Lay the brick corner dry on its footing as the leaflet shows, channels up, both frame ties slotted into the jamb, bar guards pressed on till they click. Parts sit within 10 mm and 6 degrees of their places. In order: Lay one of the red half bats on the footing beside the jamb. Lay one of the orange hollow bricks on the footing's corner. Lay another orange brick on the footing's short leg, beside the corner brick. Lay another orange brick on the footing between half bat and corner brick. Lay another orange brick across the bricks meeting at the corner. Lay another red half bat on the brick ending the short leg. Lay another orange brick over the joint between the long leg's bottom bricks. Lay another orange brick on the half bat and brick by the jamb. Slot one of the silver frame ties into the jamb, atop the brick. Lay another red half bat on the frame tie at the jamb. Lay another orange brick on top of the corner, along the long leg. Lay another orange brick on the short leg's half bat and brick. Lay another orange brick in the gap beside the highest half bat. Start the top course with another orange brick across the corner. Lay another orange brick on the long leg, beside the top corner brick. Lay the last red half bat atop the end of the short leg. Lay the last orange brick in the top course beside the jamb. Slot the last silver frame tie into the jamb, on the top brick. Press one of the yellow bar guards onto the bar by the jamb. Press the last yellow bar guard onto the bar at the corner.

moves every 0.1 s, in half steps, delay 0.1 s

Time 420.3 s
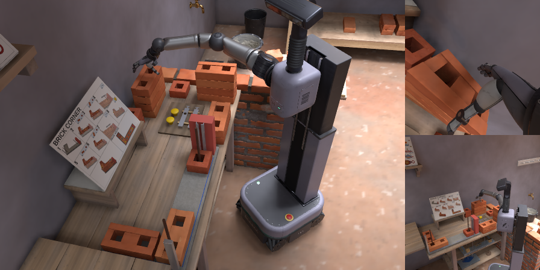C546 R406779634500600500403500524080t513471592i518607593m503607594r490608590e504733627

R500552498
R502536498
hold
hold
R502500500
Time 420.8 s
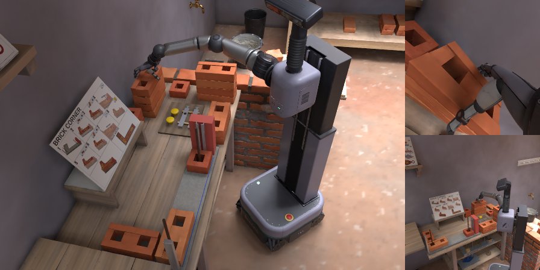C546 R406787634500600500403500524080t513471592i518607593m503607594r490608590e503734627

hold
hold
R502498498
Rt500505503i500493505m500495504r500495504
hold
Ri500493505m500495504r500495504
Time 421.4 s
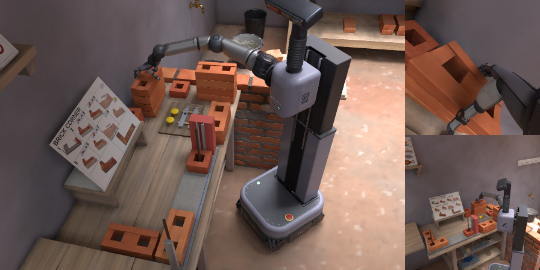C546 R405787634500600500403500524080t513473594i518604595m503605596r490606592e503734627

Ri500499501m500495504r499495504
Rt500501501i500499500m500495503r499495504
Rt499502501m500494503r500494504
Rt499502502m500499500r500499500
Rt500503502
Rt500504503
